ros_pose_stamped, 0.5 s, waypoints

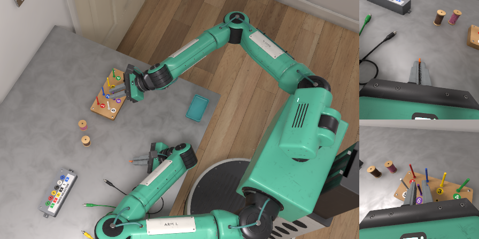R 707 31 65, 67 48 -56, 58 -81 0, 14. L 502 198 15, 73 31 -61, 39 -92 -1, 4. Camera 264 551 1457, 12 -37 -92, -87 -49 8
right_pose: {position: {x: 0.7068, y: 0.0308, z: 0.0649}, orientation: {x: -0.841, y: -0.272, z: -0.446, w: 0.142}}
right_gripper: {position: 0.0136}
left_pose: {position: {x: 0.5018, y: 0.1983, z: 0.0154}, orientation: {x: -0.879, y: -0.179, z: -0.433, w: 0.091}}
left_gripper: {position: 0.0038}

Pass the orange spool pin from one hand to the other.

right_pose: {position: {x: 0.7020, y: 0.0279, z: 0.0781}, orientation: {x: -0.841, y: -0.271, z: -0.446, w: 0.145}}
left_pose: {position: {x: 0.5060, y: 0.1910, z: 0.0532}, orientation: {x: -0.878, y: -0.179, z: -0.435, w: 0.089}}
left_gripper: {position: 0.0000}
